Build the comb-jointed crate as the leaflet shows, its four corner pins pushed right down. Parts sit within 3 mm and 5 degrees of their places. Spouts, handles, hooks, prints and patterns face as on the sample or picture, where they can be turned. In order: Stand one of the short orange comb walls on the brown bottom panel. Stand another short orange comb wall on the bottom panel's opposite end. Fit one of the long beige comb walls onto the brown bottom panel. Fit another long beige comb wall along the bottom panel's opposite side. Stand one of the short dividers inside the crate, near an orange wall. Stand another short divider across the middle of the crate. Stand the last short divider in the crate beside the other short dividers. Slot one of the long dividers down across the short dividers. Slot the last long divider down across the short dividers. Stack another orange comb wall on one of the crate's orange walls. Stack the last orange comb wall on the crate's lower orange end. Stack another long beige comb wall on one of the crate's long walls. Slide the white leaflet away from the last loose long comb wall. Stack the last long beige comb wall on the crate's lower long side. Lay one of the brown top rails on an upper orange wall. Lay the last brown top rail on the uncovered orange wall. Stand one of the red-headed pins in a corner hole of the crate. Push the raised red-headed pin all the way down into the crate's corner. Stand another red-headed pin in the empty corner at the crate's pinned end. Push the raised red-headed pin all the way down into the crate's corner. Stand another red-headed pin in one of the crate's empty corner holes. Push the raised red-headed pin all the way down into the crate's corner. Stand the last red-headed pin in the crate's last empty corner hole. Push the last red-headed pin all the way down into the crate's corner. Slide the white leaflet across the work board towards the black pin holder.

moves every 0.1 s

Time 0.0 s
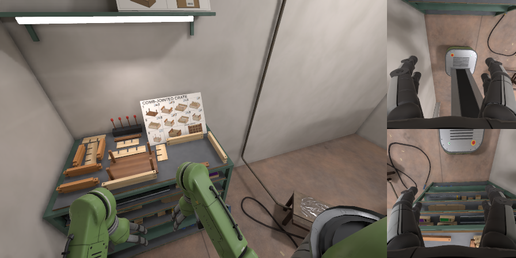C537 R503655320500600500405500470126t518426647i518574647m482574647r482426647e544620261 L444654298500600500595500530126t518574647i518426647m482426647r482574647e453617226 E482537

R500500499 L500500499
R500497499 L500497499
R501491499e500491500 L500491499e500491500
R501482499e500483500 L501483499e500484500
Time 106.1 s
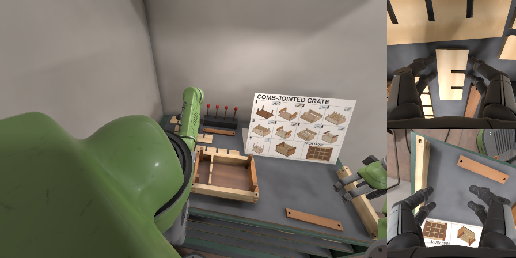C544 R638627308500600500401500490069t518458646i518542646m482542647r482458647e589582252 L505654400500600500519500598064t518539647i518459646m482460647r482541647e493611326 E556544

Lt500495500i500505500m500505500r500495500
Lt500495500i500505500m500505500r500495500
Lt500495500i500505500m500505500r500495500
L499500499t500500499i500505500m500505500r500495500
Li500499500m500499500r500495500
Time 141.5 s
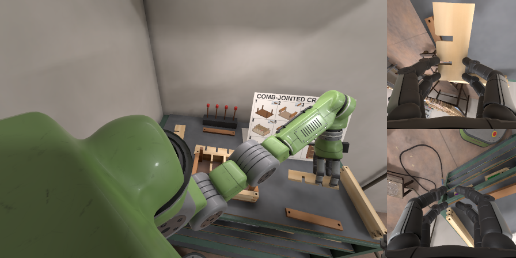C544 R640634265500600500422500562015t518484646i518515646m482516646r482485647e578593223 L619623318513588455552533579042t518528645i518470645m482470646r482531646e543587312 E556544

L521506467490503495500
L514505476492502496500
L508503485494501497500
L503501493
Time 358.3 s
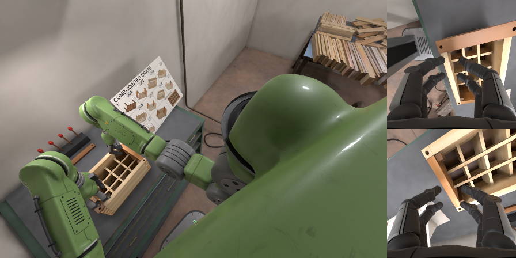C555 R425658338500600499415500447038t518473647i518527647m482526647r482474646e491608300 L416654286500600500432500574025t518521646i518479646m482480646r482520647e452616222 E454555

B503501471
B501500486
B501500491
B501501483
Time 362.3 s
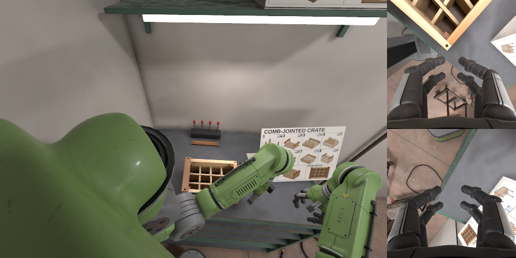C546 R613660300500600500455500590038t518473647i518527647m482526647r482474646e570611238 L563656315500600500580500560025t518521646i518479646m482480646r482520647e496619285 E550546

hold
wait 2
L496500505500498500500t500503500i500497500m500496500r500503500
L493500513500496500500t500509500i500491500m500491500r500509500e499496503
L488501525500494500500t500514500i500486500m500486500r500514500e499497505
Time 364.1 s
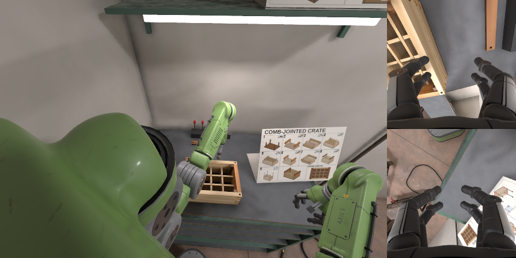C546 R613660300500600500456500590038t518473647i518527647m482526647r482474646e569611238 L535664379500600498534501594087t518552647i518448646m482448646r482552647e499618313 E550546

L479520547502487500500
L480525544501488500500
L481528541501489500500
L484531534502491500500
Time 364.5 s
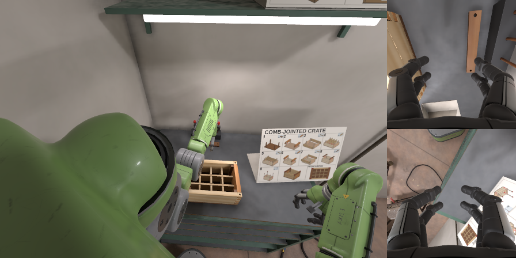C546 R613660300500600500456500590038t518473647i518527647m482526647r482474646e569611238 L526675399500600498517502599087t518552647i518448646m482448646r482552647e499618327 E550546

L489531525502493500500
L494526514502496500500
L498517505502498500500
L500508500
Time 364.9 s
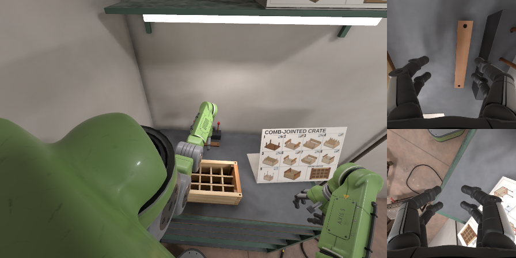C546 R613660300500600500456500590038t518473647i518527647m482526647r482474646e569611237 L523686406500600499510501600087t518552647i518448646m482448646r482552647e499618333 E550546

hold
hold
hold
hold
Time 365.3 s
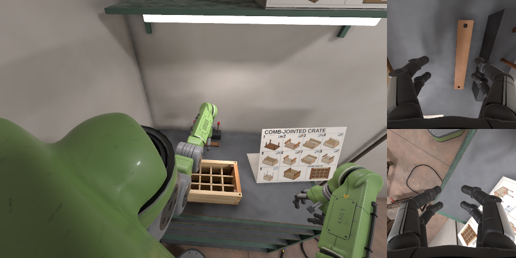C546 R613660300500600500456500590038t518473647i518527647m482526647r482474646e569611238 L523687407500600500509500600087t518552647i518448646m482448646r482552647e499618333 E550546

hold
L501499497
hold
L501499497
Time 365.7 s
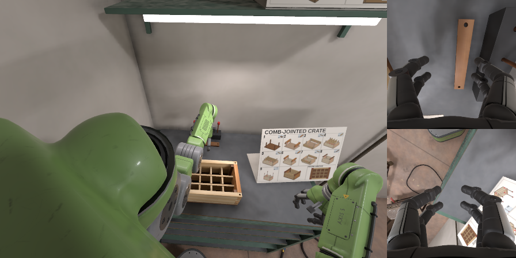C546 R613660300500600500456500590038t518473647i518527647m482526647r482474646e569611237 L523687406500600500509500600087t518552647i518448646m482448646r482552647e499619333 E550546

hold
hold
hold
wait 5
L499504498e501506502
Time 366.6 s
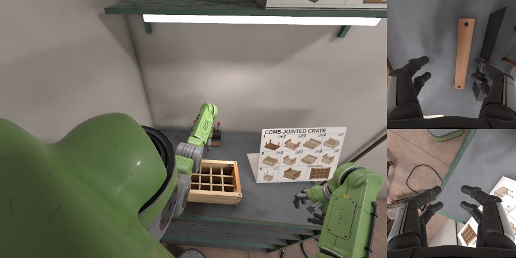C546 R613660300500600500456500590038t518473647i518527647m482526647r482474646e569611238 L523687406500600500509500600087t518552647i518448646m482448646r482552647e499619333 E550546

L499509498
L500513498
L500513499
L500513498
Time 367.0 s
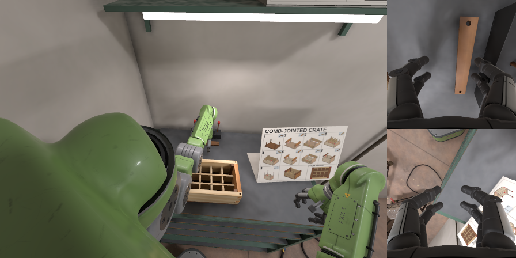C546 R613659300500600500456500590038t518473647i518527647m482526647r482474646e570610238 L523690406500600500509500600087t518552647i518448646m482448646r482552647e499619333 E550546

L500509498
hold
hold
hold
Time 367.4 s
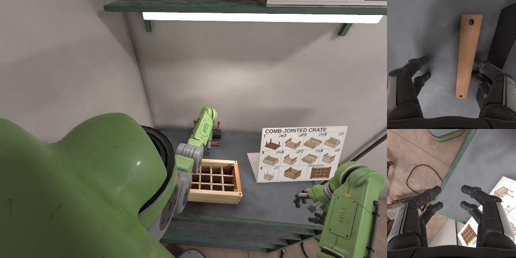C546 R613659300500600500456500590038t518473647i518527647m482526647r482474646e570610238 L523694406500600500509500600087t518552647i518448646m482448646r482552647e499620333 E550546

hold
Lt500493500i500505500m500506500r500495500
hold
Lt500495500i500505500m500506500
Li500505500m500506500r500495500
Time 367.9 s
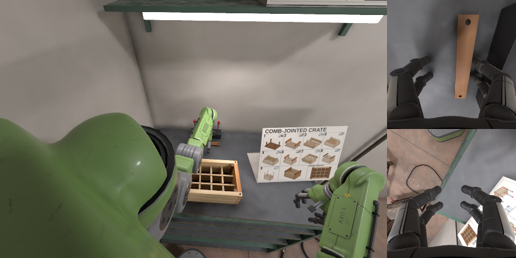C546 R613659300500600500456500590038t518473647i518527647m482526647r482474646e570610238 L523694406500600500509500600078t518546647i518452646m482453646r482550647e499620333 E550546

Li500505500m500506500r500495500
Lt500499500i500505500m500505500r500495500
Lt500498500i500505500m500505500r500495500
Lt500497500i500505500m500505500r500495500
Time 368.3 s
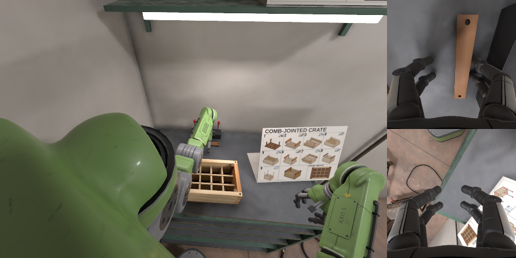C546 R613659300500600500456500590038t518473647i518527647m482526647r482474646e570610238 L523694406500600500509500600071t518545647i518458646m482460646r482545647e499620333 E550546

Lt500495500i500505500m500505500r500495500
Lt500495500i500505500m500505500r500495500
Lt500495500i500505500m500505500r500495500
Lt500495500i500505500m500505500r500495500
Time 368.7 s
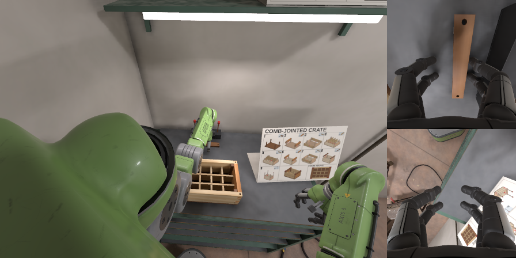C546 R613659300500600500456500590038t518473647i518527647m482526647r482474646e570610238 L523694406500600500509500600061t518540647i518463646m482465646r482541647e499620333 E550546

Lt500495500i500505500m500505500r500495500
Lt500495500i500505500m500505500r500495500
Lt500495500i500505500m500505500r500495500
Lt500495500i500505500m500505500r500495500
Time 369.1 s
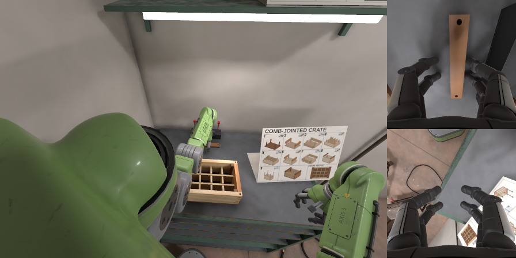C546 R613659300500600500456500590038t518473647i518527647m482526647r482474646e570610238 L523694406500600500509500600049t518533647i518468647m482471646r482536647e499620333 E550546

Lt500495500i500505500m500504500r500495500
Lt500494500i500505500m500504500r500495500
Lt500494500i500505500m500504500r500495500
Lt500494500i500505500m500504500r500495500
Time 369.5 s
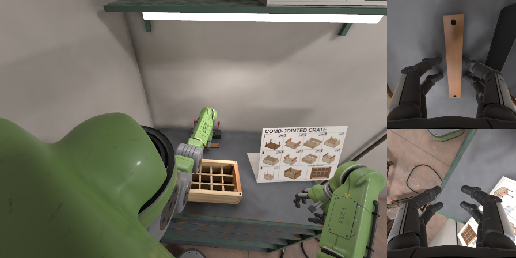C546 R613659300500600500456500590038t518473647i518527647m482526647r482474646e570610238 L523693406500600500509500600036t518527647i518474647m482476646r482533647e499620333 E550546

Lt500494500i500505500m500504500r500495500
Lt500494500i500505500m500504500r500495500
Lt500494500i500505500m500504500r500495500
Lt500499499i500500499m500504500r500495500
